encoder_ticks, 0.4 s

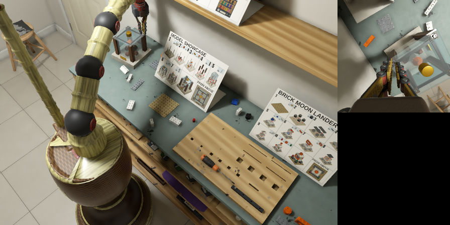R joints -37 51 10 42 0 76 142, 676 491 190, -1 1 -100, -96 27 1, 8. Torso joints 212. Base. Camera -65 -753 1298, 35 47 -81, 79 -61 -1
1627,2632,2166,2526,2053,2911,3668,8,212,0,0,2048

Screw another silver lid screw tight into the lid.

1625,2632,2165,2525,2048,2912,3671,23,212,0,0,2048
